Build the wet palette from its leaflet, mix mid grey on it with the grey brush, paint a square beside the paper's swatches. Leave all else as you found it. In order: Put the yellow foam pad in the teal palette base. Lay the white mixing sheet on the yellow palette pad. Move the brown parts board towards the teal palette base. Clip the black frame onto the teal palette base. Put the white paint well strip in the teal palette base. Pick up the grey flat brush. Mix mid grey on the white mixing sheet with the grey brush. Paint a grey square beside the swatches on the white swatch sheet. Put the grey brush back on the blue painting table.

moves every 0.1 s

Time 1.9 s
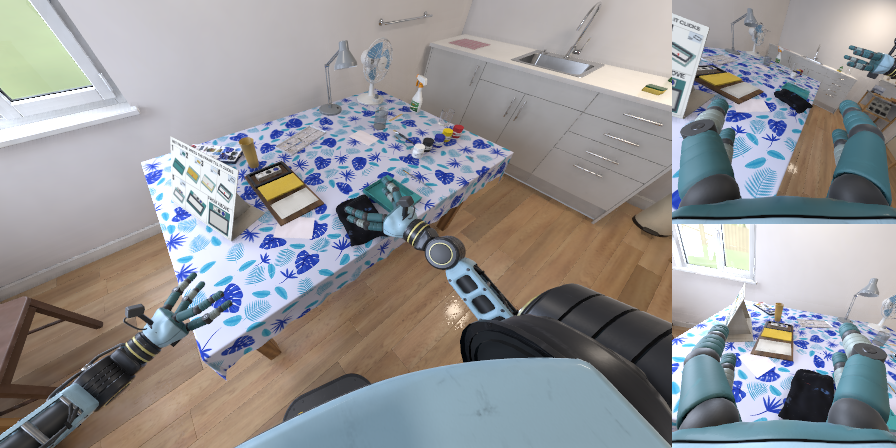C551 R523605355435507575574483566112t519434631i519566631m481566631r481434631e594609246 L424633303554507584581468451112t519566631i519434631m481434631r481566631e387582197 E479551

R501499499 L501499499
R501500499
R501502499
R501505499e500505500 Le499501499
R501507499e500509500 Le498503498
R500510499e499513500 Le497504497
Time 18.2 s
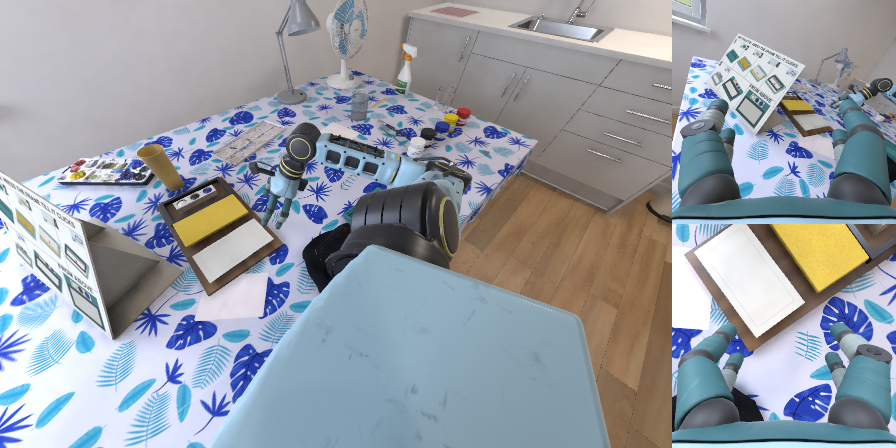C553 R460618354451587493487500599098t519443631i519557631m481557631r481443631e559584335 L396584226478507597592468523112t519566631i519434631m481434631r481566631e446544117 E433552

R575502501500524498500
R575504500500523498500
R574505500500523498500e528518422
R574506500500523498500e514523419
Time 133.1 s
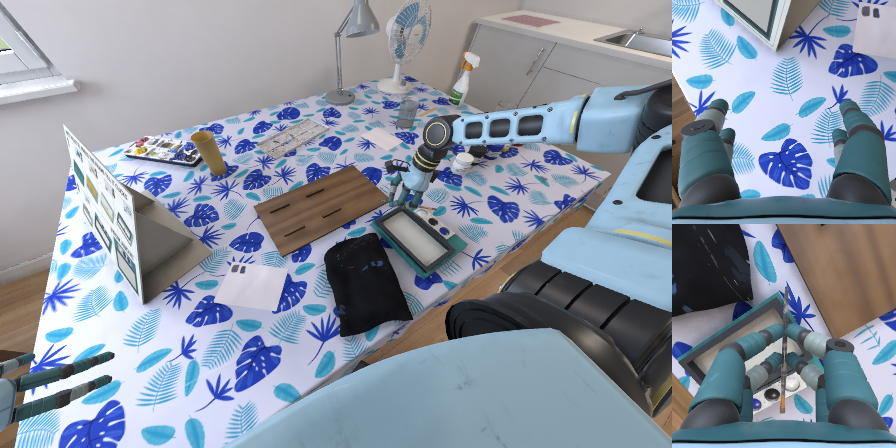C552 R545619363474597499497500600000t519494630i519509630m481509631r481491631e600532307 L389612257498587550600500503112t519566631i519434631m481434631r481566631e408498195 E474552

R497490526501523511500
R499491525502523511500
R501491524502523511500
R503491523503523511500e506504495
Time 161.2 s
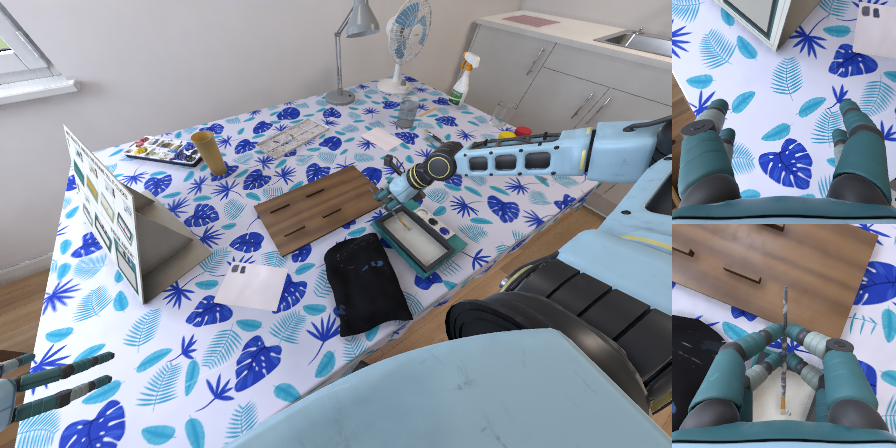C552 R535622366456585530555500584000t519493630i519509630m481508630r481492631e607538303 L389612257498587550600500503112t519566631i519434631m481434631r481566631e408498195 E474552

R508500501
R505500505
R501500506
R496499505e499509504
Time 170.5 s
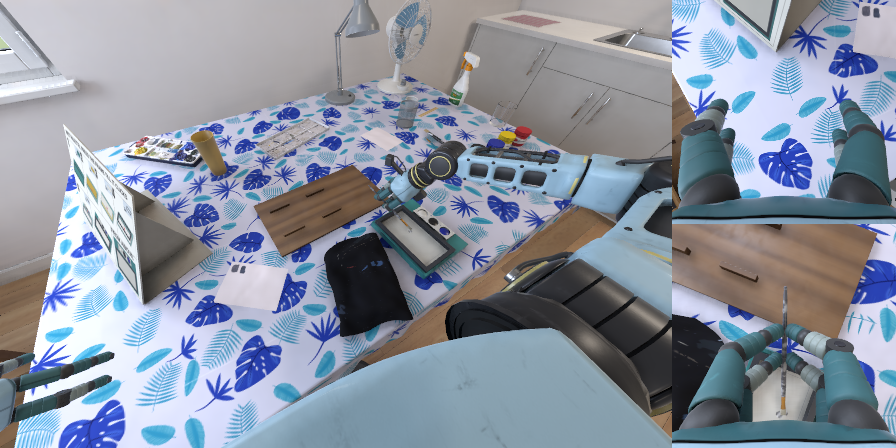C552 R536622368456585529555500584000t519493630i519509630m481509630r481492631e611552299 L389612257498587550600500503112t519566631i519434631m481434631r481566631e408498195 E474552

R494499502
R493499497
R495499493
R499499491
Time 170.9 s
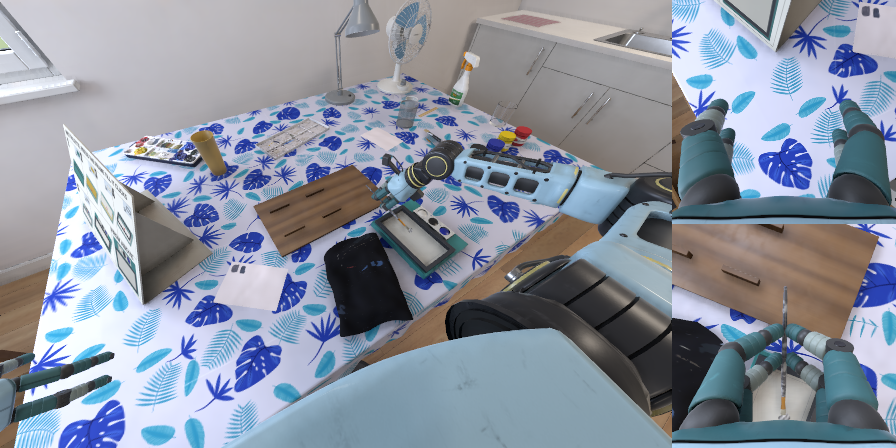C552 R534622367456585529555500584000t519493630i519509630m481509630r481492631e611559298 L389612257498587550600500503112t519566631i519434631m481434631r481566631e408498195 E474552

R504499492
R508500496e498471503
R508499501
R506499505
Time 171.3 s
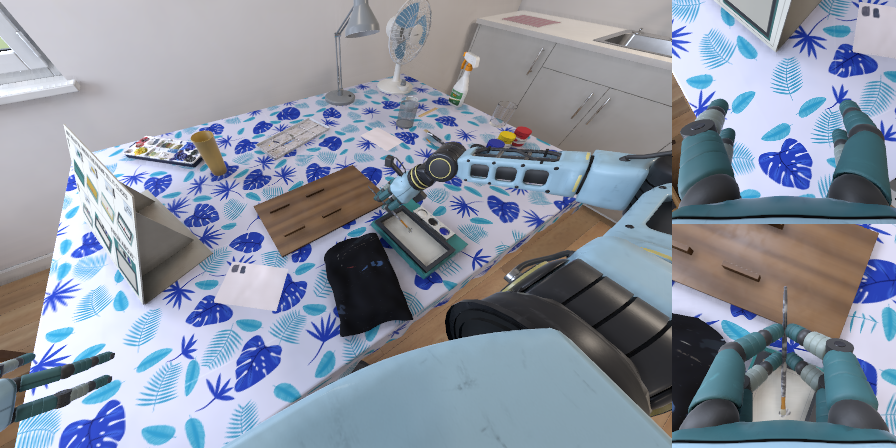C552 R536622367456585530555500584000t519493630i519509630m481509630r481492631e611550299 L389612257498587550600500503112t519566631i519434631m481434631r481566631e408498195 E474552

R501499506
R496499506
R494499502
R493499497
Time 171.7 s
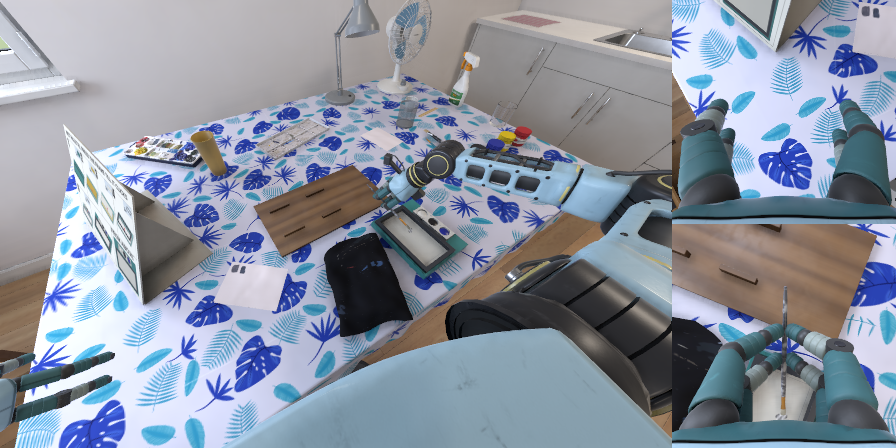C552 R535622368456585529555500584000t519493630i519509630m481509630r481492631e611558298 L389612257498587550600500503112t519566631i519434631m481434631r481566631e407498195 E474552

R496499493
R499499491
R504500493
R507500496
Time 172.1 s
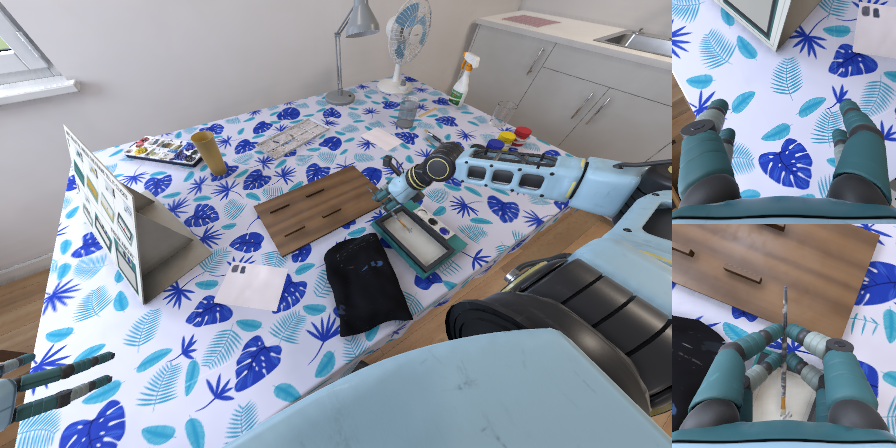C552 R535622366456585530555499584000t519493630i519509630m481509630r481492631e611553299 L389612257498587550600500503112t519566631i519434631m481434631r481566631e408498195 E474552

R508499501
R506499505
R501499506
R496500505
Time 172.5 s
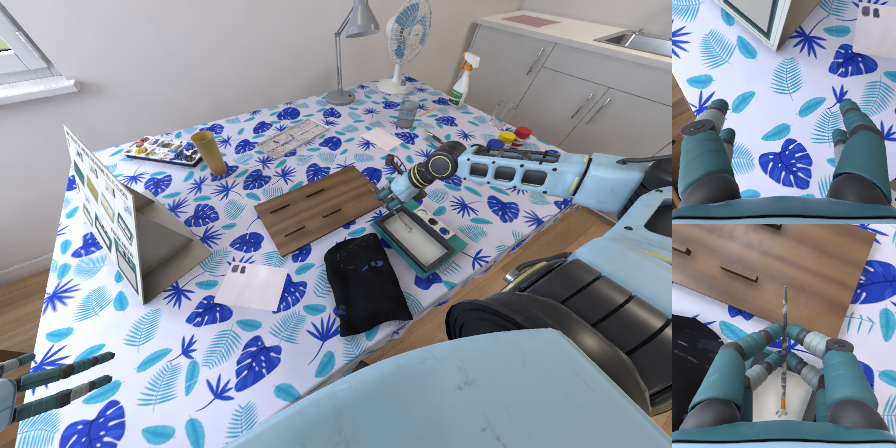C552 R536622367456585529555500584000t519493630i519509630m481509630r481492631e611552299 L389612257498587550600500503112t519566631i519434631m481434631r481566631e408498195 E474552

R494500502
R493499498
R496499494
R499499491
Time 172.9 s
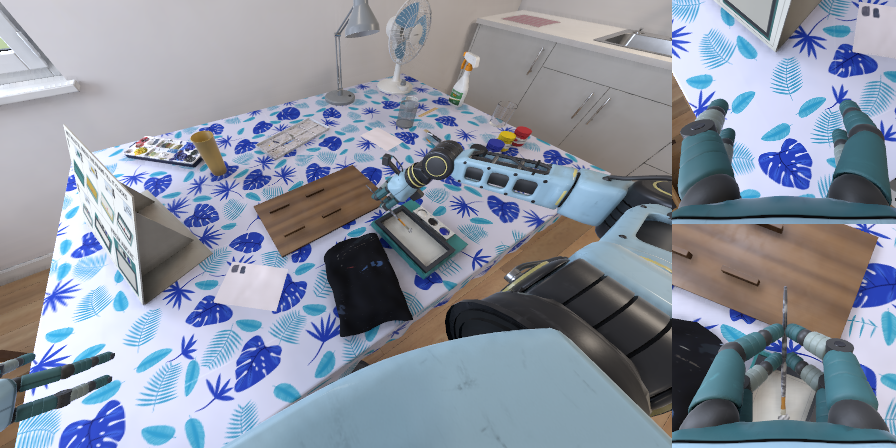C552 R534622367456585529555500584000t519493630i519509630m481509630r481492631e611560298 L389612257498587550600500503112t519566631i519434631m481434631r481566631e408498195 E474552

R504500492e500465503 Le500500499
R507499495e499469502
R508499501e499486502
R506499505e500504500 Le500499502
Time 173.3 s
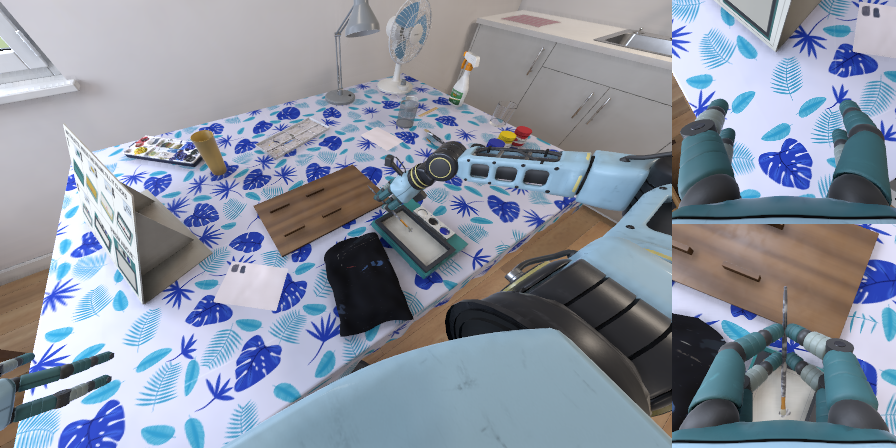C552 R536621366456585530555499584000t519493630i519509630m481509630r481492631e611550299 L389612257498587550600500503112t519566631i519434631m481434631r481566631e408498195 E474552

R501499506
R496500505
R494499502
R493499498
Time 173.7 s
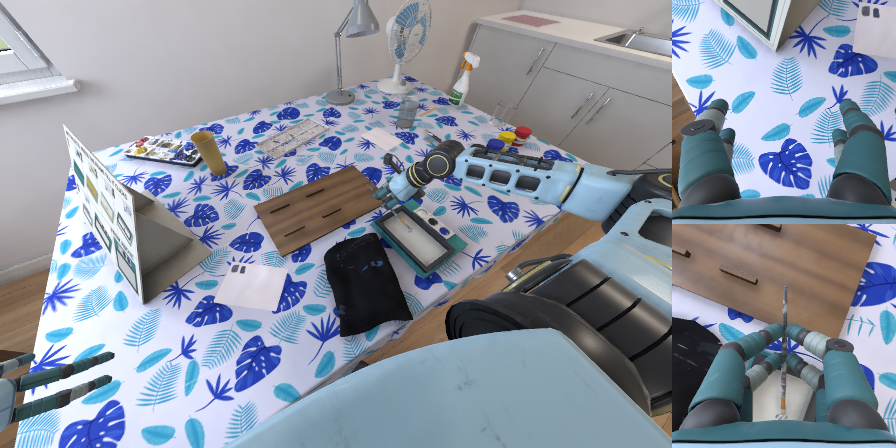C552 R535622368456585529555500584000t519493630i519509630m481509630r481492631e611557298 L389612257498587550600500503112t519566631i519434631m481434631r481566631e408498195 E474552

R496499493
R499499491
R504499492
R507500496
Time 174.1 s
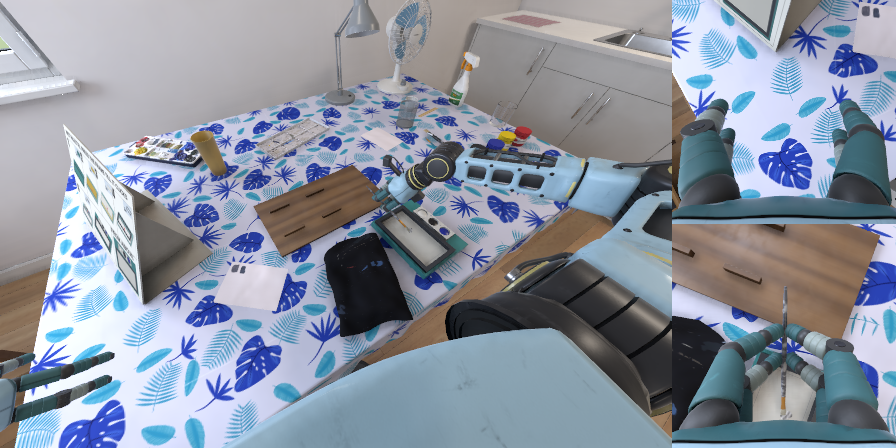C552 R535622366456585530555499584000t519493630i519509630m481509630r481492631e611554299 L389612257498587550600500503112t519566631i519434631m481434631r481566631e408498196 E474552

R508500501
R507499505
hold
hold
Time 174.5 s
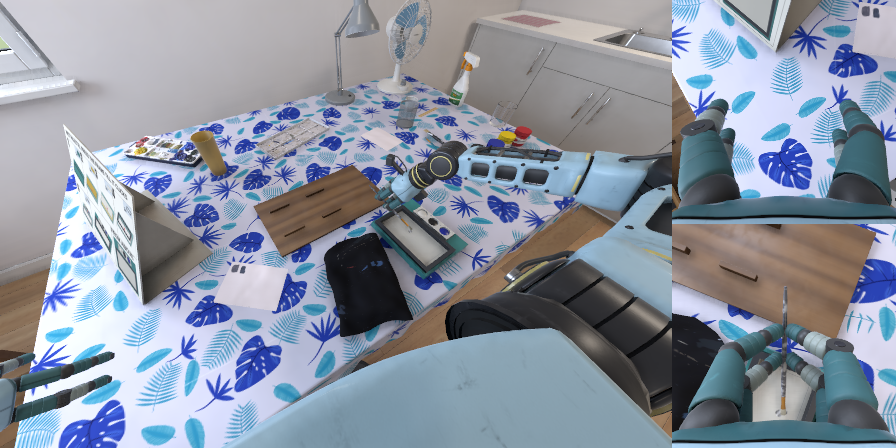C552 R536622367456585529555500584000t519493630i519509630m481509630r481492631e611550299 L389612257498587550600500503112t519566631i519434631m481434631r481566631e408498195 E474552

hold
hold
R497500501
R494500502
